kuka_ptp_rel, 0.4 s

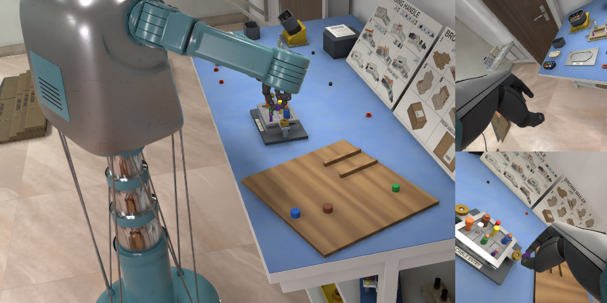R joints 62 54 -89 130 25 -96 108, 391 -240 121, 0 0 -100, 87 -49 0, 3, tips 15 33 124, 16 58 126, 7 44 66. L joints 71 100 -76 123 56 -62 64, 379 498 248, 0 0 -100, -87 -50 0, 26, tips 15 -18 124, 15 -75 125, 7 -43 74. Torso joints 425. Base. Camera -668 -1409 949, 51 69 -52, 77 -63 -8

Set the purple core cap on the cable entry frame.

R: PTP_REL {A1 -0.13, A2 -9.81, A3 -0.83, A4 -6.53, A5 -0.41, A6 -2.68, A7 2.02}
R: GRIP(0.5)
L: PTP_REL {A1 0.14, A2 0.06, A3 0.22, A4 0.07, A5 0.25, A6 -0.23, A7 -0.17}
SET_torso({t1 -1.5})
